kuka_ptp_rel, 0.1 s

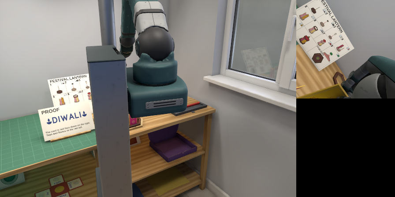R joints -90 43 100 -7 -22, 63 635 383, 23 15 -96, -30 95 7, 0, tips 15 40 124, 21 53 125, 5 54 125. Torso joints 936. Base. Camera -141 -684 729, 23 90 -37, 97 -26 -1

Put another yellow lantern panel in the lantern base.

PTP_REL {A1 -0.08, A2 2.40, A3 -5.44, A4 2.99, A5 0.05}
